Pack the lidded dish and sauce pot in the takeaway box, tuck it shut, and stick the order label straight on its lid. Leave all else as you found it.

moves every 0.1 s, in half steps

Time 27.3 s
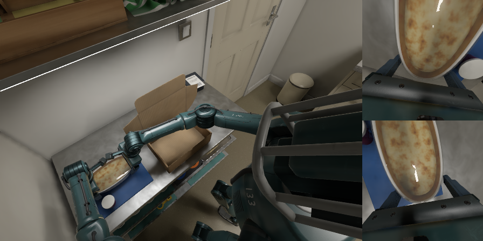C554 R433690325461592498438476575102e523638355 L401691297481598502562514423102e460623241

L500500500
R500500500500500500496 L500500500500500500496
hold
R500498500500500500496 L502500500500500500496
hold
R500498500500500500496
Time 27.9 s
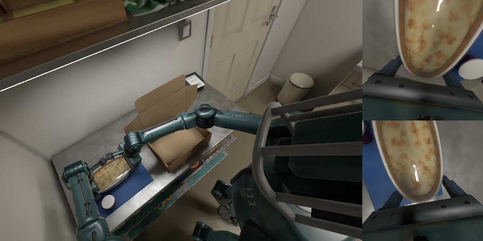C554 R433690325462592498438476575093e523638355 L401691297481598502562514423096e460623240

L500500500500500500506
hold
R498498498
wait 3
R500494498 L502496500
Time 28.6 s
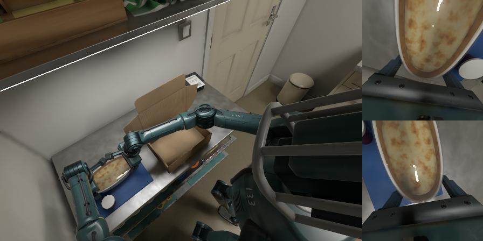C554 R433690325462593498438476575093e523637355 L401691297481598502562514423096e460623240

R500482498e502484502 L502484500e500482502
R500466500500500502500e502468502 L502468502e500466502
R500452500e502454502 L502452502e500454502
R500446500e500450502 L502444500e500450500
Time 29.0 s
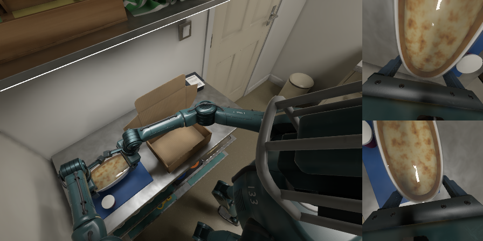C554 R433685325462592498438476575094e523632355 L401686297480598502562514423097e460617240

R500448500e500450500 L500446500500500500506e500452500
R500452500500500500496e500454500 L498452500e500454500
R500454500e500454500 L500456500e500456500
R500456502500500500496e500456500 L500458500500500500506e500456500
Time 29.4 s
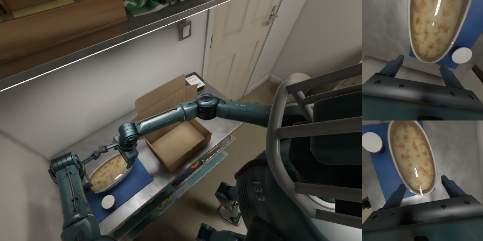C554 R433674325461592498438476575092e523621355 L401675298480598502562514423094e460607240

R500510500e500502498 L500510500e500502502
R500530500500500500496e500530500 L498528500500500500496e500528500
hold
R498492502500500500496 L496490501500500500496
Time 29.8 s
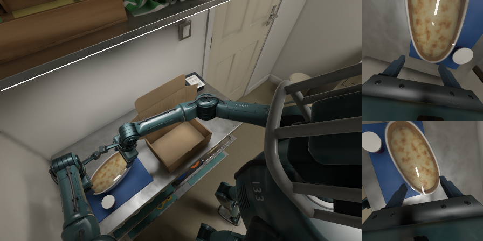C554 R432675325461592498438476575085e523623355 L400676298481598502562514423086e460609240

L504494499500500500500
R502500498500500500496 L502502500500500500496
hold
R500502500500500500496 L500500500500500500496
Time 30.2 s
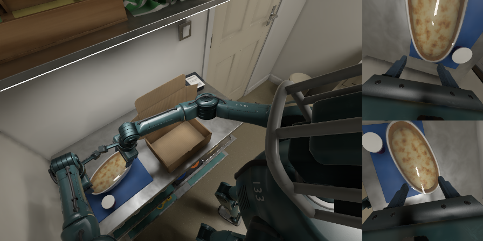C554 R432674325461592498438476575077e523623355 L401675298481598502562514423078e460609241

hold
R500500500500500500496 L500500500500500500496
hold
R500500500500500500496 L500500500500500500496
